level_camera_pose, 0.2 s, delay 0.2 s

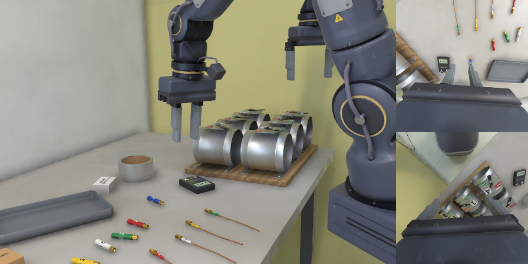R 288 83 1050, 0 100 0, -91 0 -40, 110. L -31 183 819, -8 99 8, -84 -2 -55, 32. Camera 342, -1 21 98, 100 3 0
R572521513500600500409500460110 L492546455492599508416498445032

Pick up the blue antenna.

L478562458484597516427499432032
